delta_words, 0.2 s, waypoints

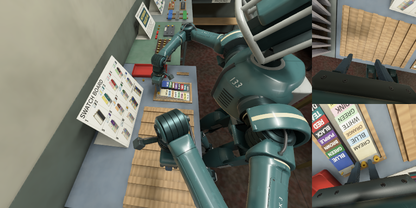R -13 664 643, 0 100 1, -38 0 -92, 23. L 21 484 151, 1 100 0, 13 0 99, 66. Base. Camera 1515, -4 79 61, 100 5 0

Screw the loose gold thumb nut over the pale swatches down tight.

R right 0 ccw 30 L right 0 B500500500
